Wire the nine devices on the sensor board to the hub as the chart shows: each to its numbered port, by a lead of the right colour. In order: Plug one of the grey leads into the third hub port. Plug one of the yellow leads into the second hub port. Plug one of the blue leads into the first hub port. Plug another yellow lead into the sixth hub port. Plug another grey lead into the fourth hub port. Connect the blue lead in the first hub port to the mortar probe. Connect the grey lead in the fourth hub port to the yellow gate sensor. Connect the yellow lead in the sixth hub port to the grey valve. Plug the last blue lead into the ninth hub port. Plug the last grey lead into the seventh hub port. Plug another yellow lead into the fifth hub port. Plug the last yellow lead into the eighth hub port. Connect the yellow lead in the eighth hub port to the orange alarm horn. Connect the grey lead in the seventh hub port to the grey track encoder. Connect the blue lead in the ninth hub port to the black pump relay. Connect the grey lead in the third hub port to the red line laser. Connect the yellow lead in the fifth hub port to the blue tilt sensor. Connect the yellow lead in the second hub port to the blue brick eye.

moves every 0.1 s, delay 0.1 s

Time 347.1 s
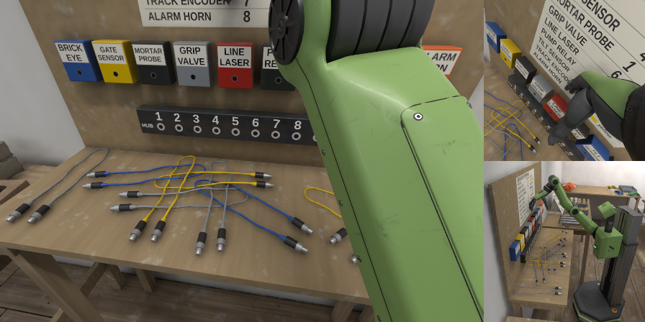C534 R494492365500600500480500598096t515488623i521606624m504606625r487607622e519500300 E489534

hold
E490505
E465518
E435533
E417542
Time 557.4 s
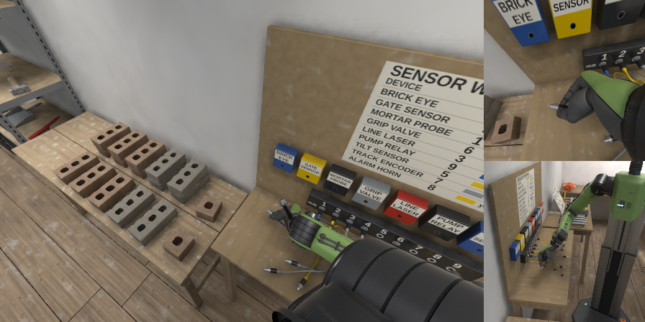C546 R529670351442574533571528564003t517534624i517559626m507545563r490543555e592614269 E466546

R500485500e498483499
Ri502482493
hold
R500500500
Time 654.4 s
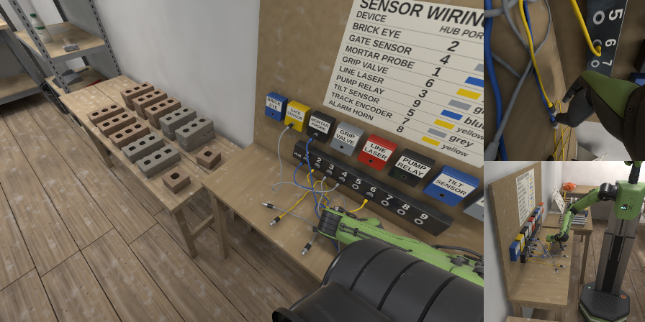C546 R607672326559567454566493575016t515525624i515569625m507543574r490540565e599603277 E466546

hold
hold
hold
R506506500500497501500
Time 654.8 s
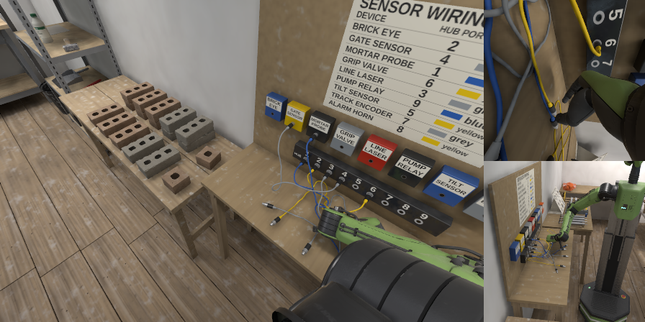C546 R607672326559567454566493575015t515526625i515568625m506543574r490540566e599603277 E466546

R511512499500495503500
R508512499
R504509501499499502500
R502506504
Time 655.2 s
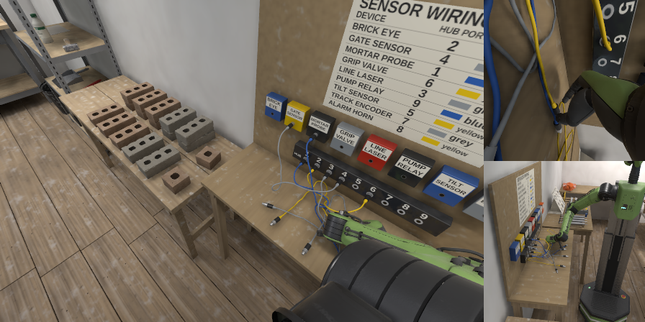C546 R610677326558568456563496578015t515526625i515568625m506543574r490540566e600602276 E466546

R503503506
R505502506t501500500
R505502506
R503502504
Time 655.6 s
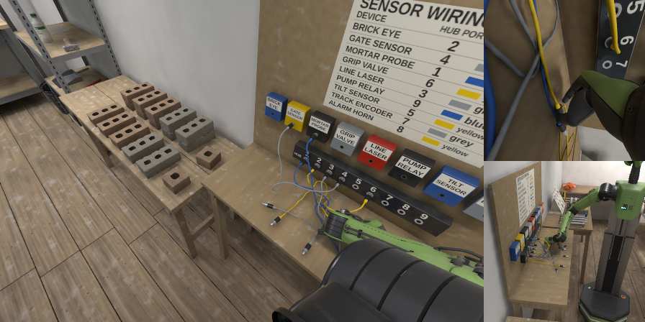C546 R612678328558568456563496578015t514525625i515568625m506543574r490540566e599603276 E466546

R501503502
R501504500500500501500
R501505500
Rt504501500
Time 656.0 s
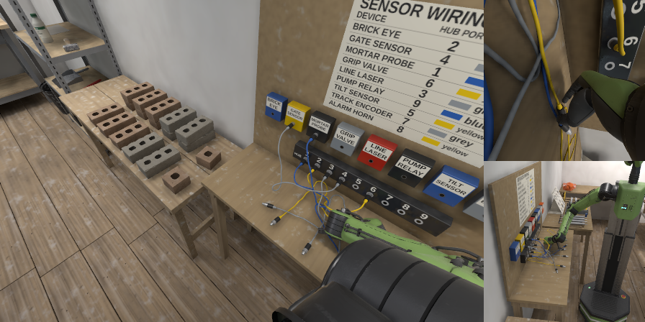C546 R612679329558569456563497578016t512525624i515568625m506543574r490540566e599604277 E466546

hold
Rt507501500
hold
Rt506505500i500496500
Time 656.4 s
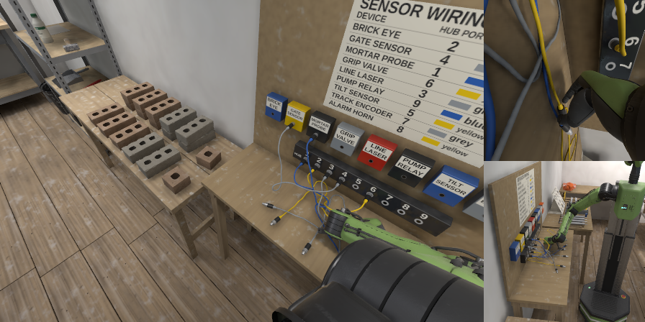C546 R612680329558569456563497578016t511525624i515568625m507543574r490540566e598604277 E466546

Rt504505500i500495500
Ri500495500
Rt504501500i501494500
Ri501493500
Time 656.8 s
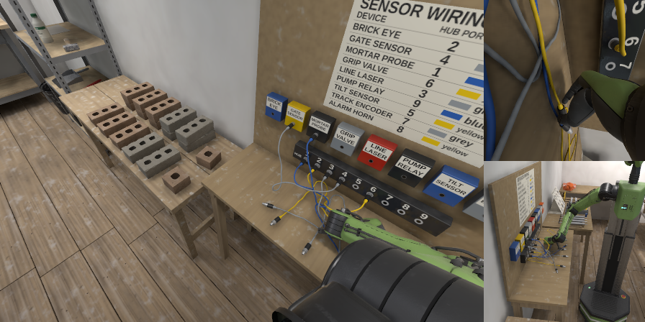C546 R612679329558569456563497578014t511526624i515566626m507543574r490540566e599604277 E466546

Ri501492499
Ri501491499
Ri501490499
hold
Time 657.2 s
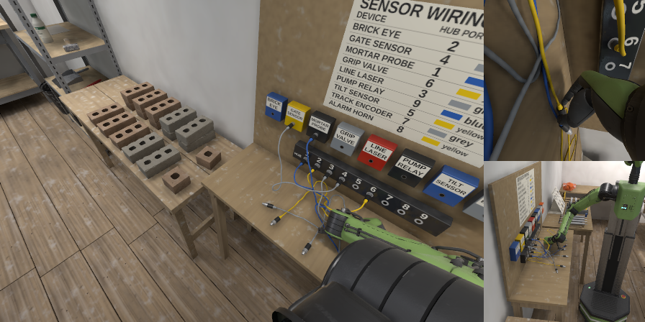C546 R612679329558569456563497578013t511524624i515562627m506544575r490540566e599604277 E466546

Ri502490499
Ri502489498
Ri502489497
Rt503504500
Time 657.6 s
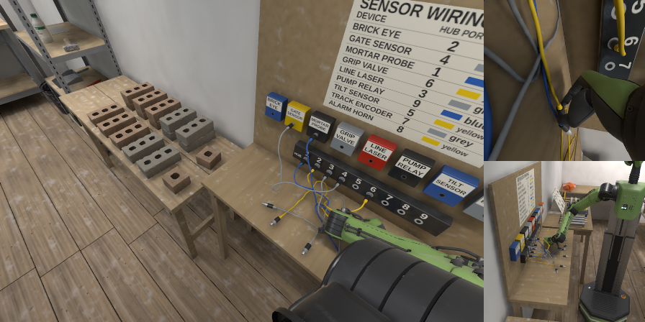C546 R612679329558569456563497578010t512524624i516556627m506544575r490540566e599604277 E466546

Rt504513498i503485495m500500498r500500498
Rt505524494i505476490m500500497r500500497
Rt506530489i506469484m500500497
Rt506529490i506469484m500500497r500500497
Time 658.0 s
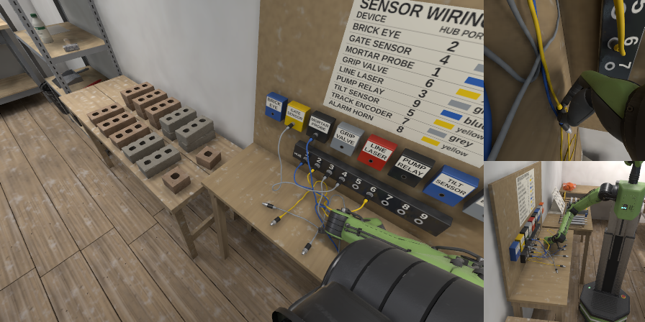C546 R612679329558569456563497578005t512528624i516552626m506544572r490540564e599604277 E466546

R500499498500500500500m500500497r500500497
R500494498501500499500t506529490i506469484m500500497
R501490499501500498500i506469483m500500497r500500497
R500487500501499497500t506524493i504476489m500500497
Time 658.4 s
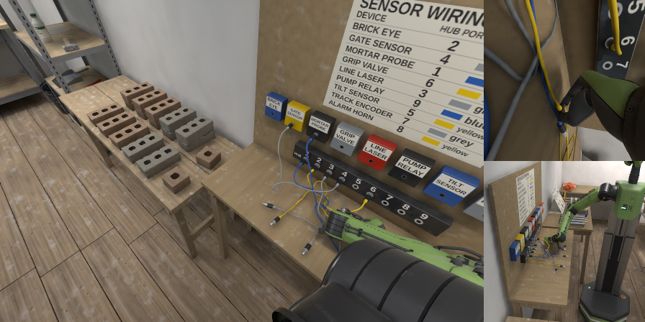C546 R612678329559569457563495578005t511528624i517551626m506544569r490540561e599603277 E466546

R499487499500499497500t505516496i502484493m500500497r500501497
R499489499500499497500m500500497r500501497
R500494500m500500497
Rm500501498r500501498
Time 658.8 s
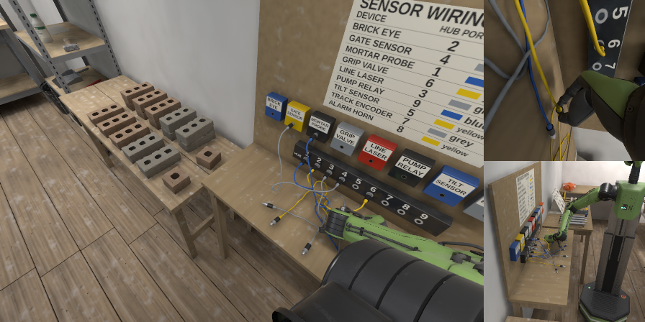C546 R612673329562566458561492579003t510529624i525549625m507544564r490541557e601600278 E466546

R500500500t507515497m500501498
hold
Rt508514497i494485493r500501500
hold
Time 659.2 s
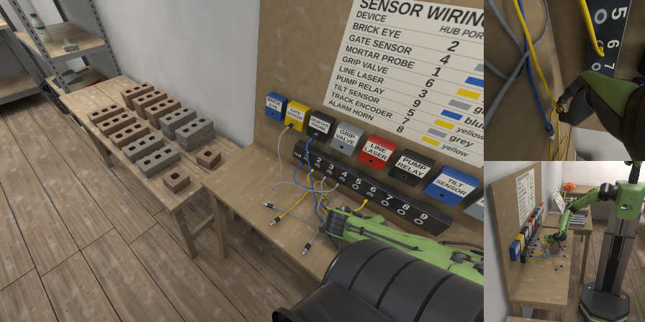C546 R612673329562566458561492579002t510529624i525549625m507545563r490542556e601600278 E466546

Rt510514497
hold
hold
Rt504516496
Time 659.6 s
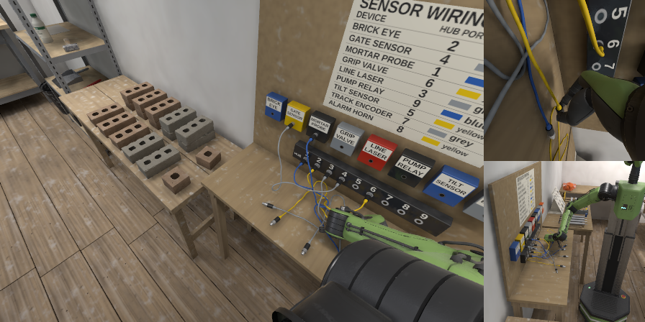C546 R612673329562566458561492579006t515527625i519552626m507545562r490543556e601600278 E466546

hold
Rt501517495i501483493
hold
hold
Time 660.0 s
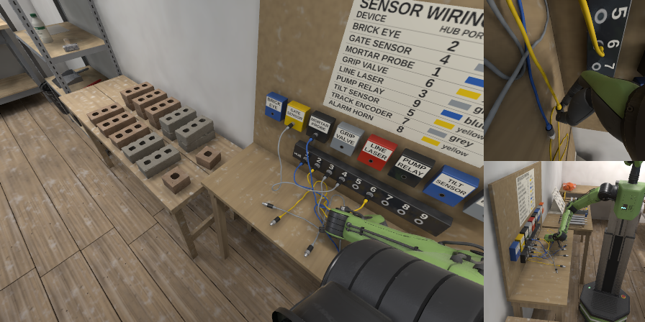C546 R612673329562566458561492579007t514526625i517551626m507545562r490543556e601600278 E466546

Rt500517495
hold
hold
hold
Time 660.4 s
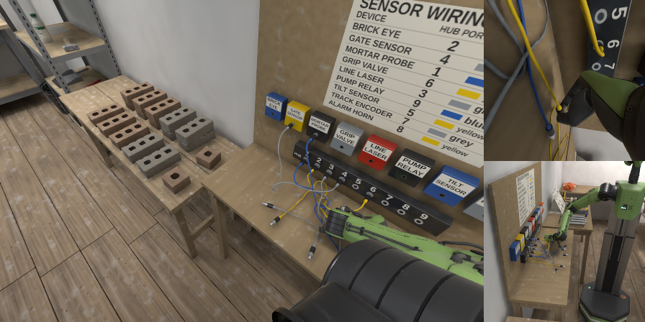C546 R612673329562566458561492579007t512526625i517551625m507545562r490543556e601600278 E466546

hold
hold
Rt501517496
hold
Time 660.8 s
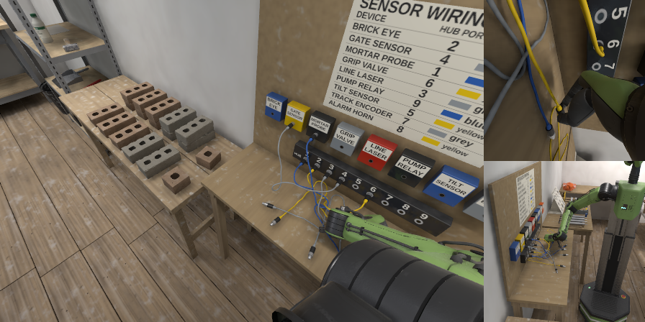C546 R612673329562566458561492579007t512526625i517551625m507545562r490543556e601600278 E466546

R496495500500498500500t502520495i504481492
R488487500500494500500t503521494i504480491
R479479502500490501500
R472473506500487501500
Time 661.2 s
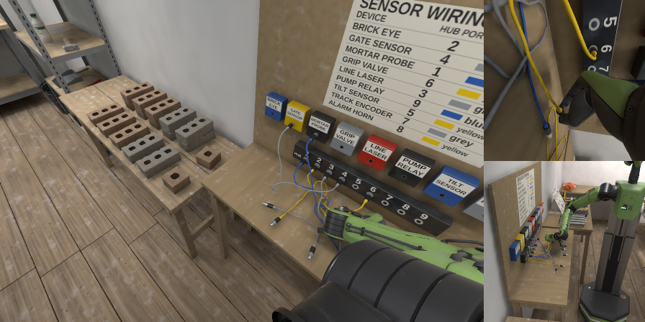C546 R609669329564567462556493582006t508526624i517549625m507545562r490543556e602598278 E466546

R467471511500485502500t507523494i504481491
R464472515499483503500t507527492i504477489
R463473518499483503500t508530490i505474486
R464474520499483503500t509534488i506471483
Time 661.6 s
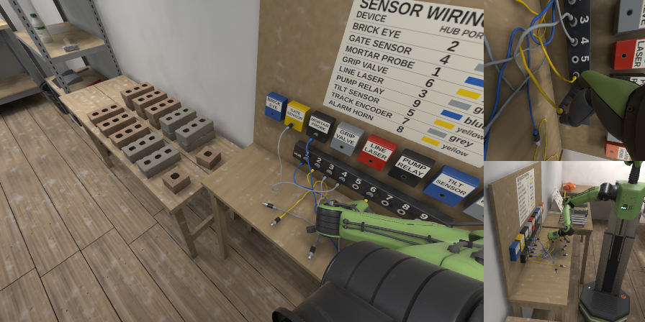C546 R593655336569569480532495594004t505527624i518548624m507545562r490543556e606588284 E466546

R466477520499484503500t511532489i505474485
R470480518500485502500t514523494i503482491m500501499r500501499
R475483515500487502500t517518497i502487494
R479487513500489502500t517516497
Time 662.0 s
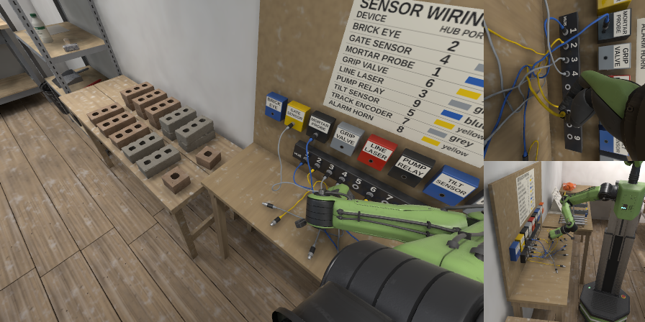C546 R579646344570571495510496599001t500530622i518546624m506546562r490544555e605585290 E466546

R486491509500493501500i502485493m500500501
R494496504500497501500t514517497
hold
hold
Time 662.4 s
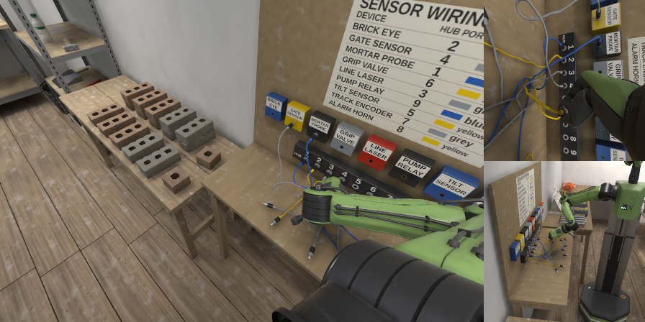C546 R576644347569572500504496600003t502528623i519547624m506546563r490544555e605585291 E466546

R500500499500500500500t512519496r500499501
hold
hold
B500500497
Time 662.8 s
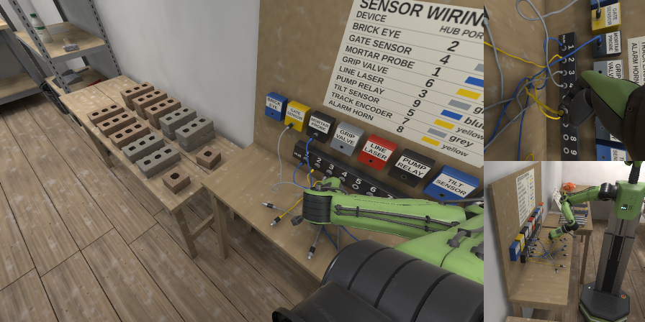C546 R576644347569572500504496600003t502528623i519547624m506546563r490543556e605584291 E466546

B500500485
Rt511519496 B500500468
R501500499 B500500452
B500500442
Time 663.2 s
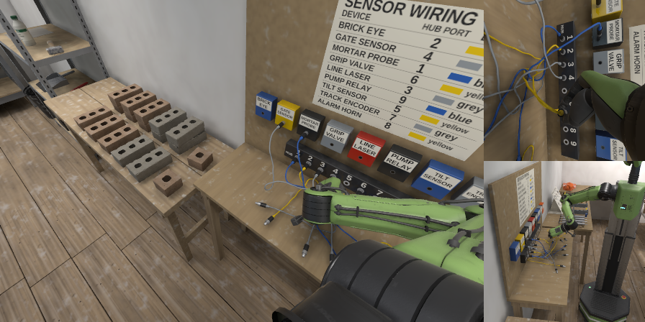C546 R576644347569572500504496600003t502528623i519547624m506546563r490543556e604584293 E466546

R501500499 B500500439
B500500444
Rt510518496 B500500456
B500500474
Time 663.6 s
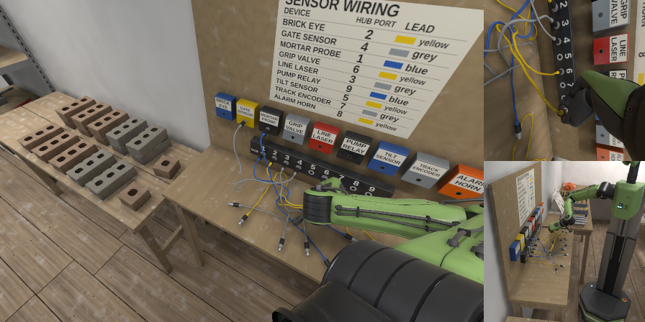C546 R576644347569572500504496600003t502528623i519547624m506546563r490543556e603584293 E466546

hold
R498499501
hold
hold
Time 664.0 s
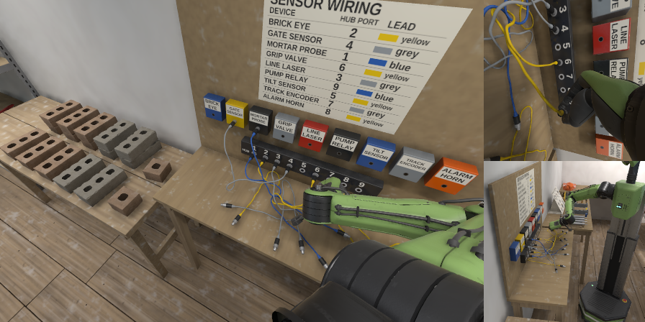C546 R576644347569572500504496600003t502529623i519547624m506546563r490543556e605584291 E466546

hold
hold
Rt509518496
hold
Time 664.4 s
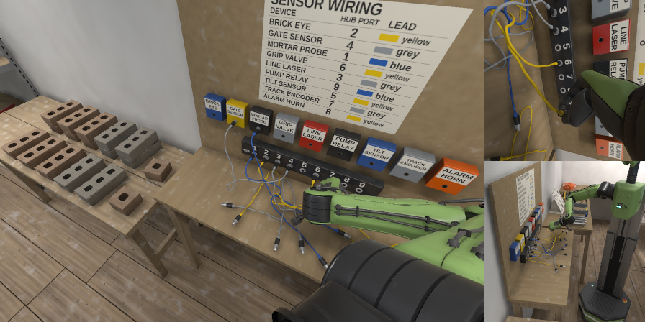C546 R576644347569572500504496600003t502529623i519547624m506546563r490543556e605584291 E466546

hold
hold
hold
hold
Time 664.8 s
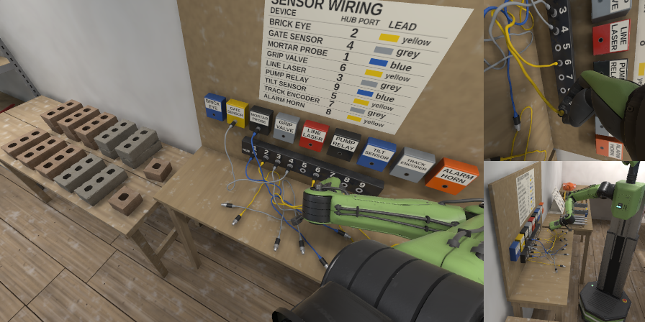C546 R576644347569572500504496600002t501529623i519547624m506546563r490543556e605584291 E466546

hold
hold
hold
hold
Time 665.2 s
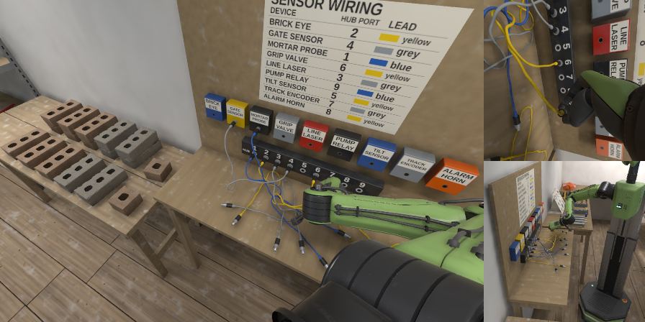C546 R576644347569572500504496600002t501529623i519547624m506546563r490543556e605584291 E466546

hold
hold
hold
Rt509518496i502485493
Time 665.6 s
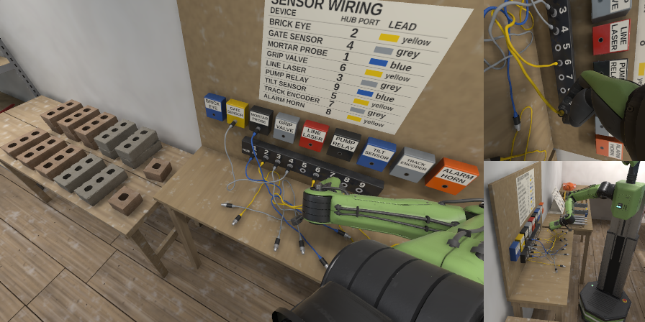C546 R576644347569572500504496600002t501529623i519547624m506546563r490543556e605584291 E466546

R496498503500498500500
R489493509500494501500
R480489516501490502500
R473486523501485502500
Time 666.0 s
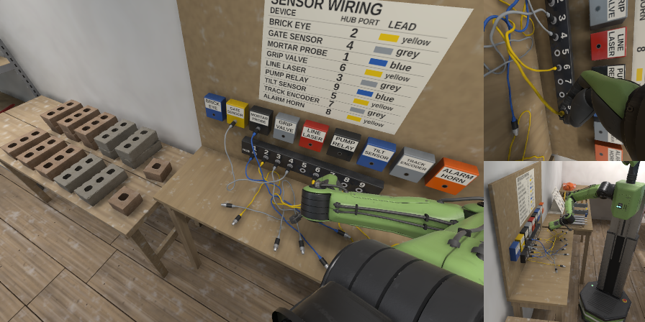C546 R572642350569573504498496600002t500529622i517546624m506546563r490543556e604584292 E466546

R468483526502483502500
R466481527503482502500t510519496i503483492
R466481527503481502500t511523494i504480489
R467482527504481502500t512526492i505477487
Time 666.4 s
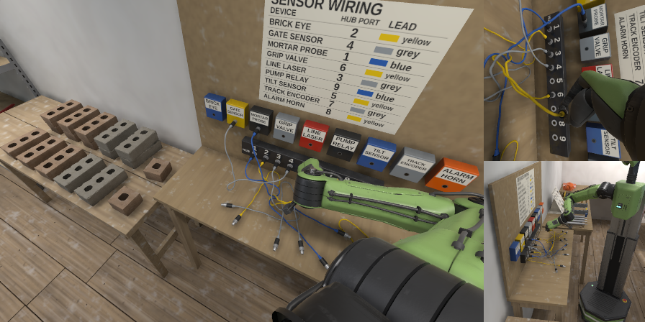C546 R558635362563574523473493596001t499530622i518545624m506546563r490543556e602586296 E466546

R468482526505482502500t519529491i505476485
R469482525506482502500t521530490i505475484
R469483524506481501500t515521491i502489492
R470484523507482500500t509513494i501495496
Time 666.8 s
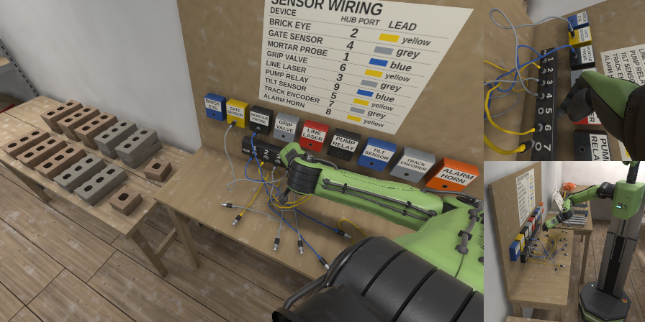C546 R544627374552573544449485585000t509552616i521526613m506546563r490543556e599589298 E466546

R472484522507482500500
R474486520508483500500t508510496
R477488518507485499500t506508497
R481491514507487499500t506507497
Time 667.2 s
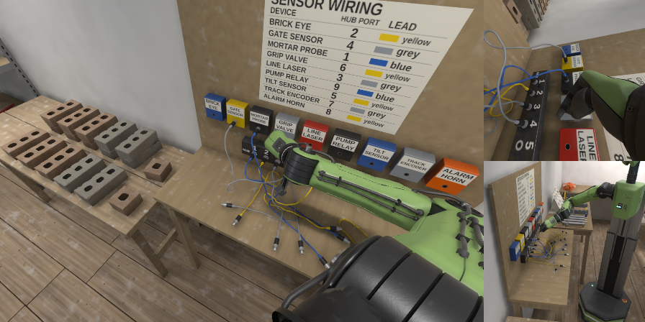C546 R532621383539567563429478567000t512557615i521526613m506546563r490543556e595593300 E466546

R488495513505490499500t503473510i495525513m500498508r500498507
R498501514503495500500t503476509i496525513m500498511r500497510
R504505512
Rt504485504i498518507
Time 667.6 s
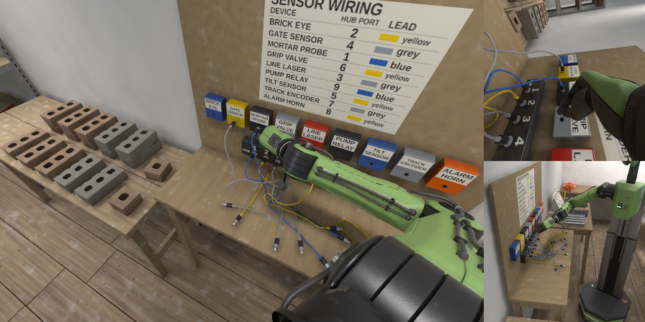C546 R528620390532563571422475557000t508543621i519538621m506544573r490540565e593596300 E466546

R501500502t505488503
hold
R500500500t505492503i500512504
Rt505494503
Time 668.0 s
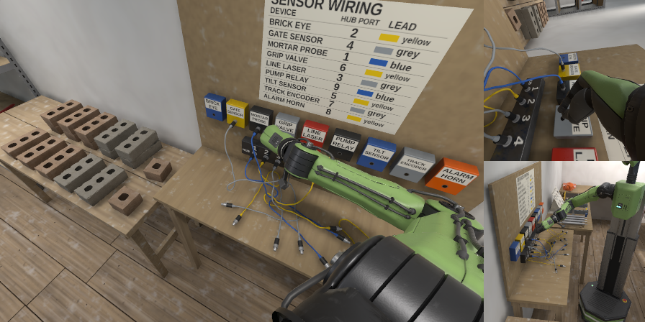C546 R529620390531563571422475557000t509540621i519540622m506544574r490540566e593596300 E466546

Rt504495503
Rt504493502i500519504
Rt504484502i500528505
Rt503478501i500527502
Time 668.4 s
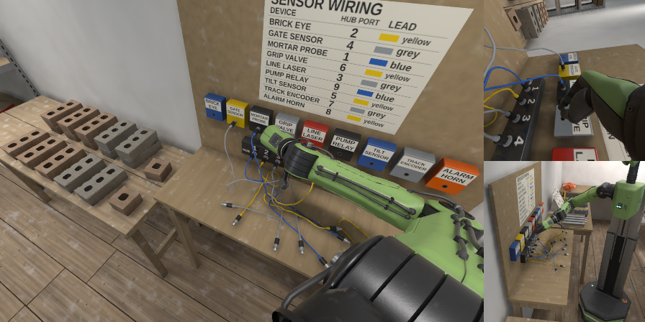C546 R529620390531563571422475557002t512533623i519557626m506544574r490540566e593596300 E466546

Ri498520500
Rt501491500
Ri497504499
hold
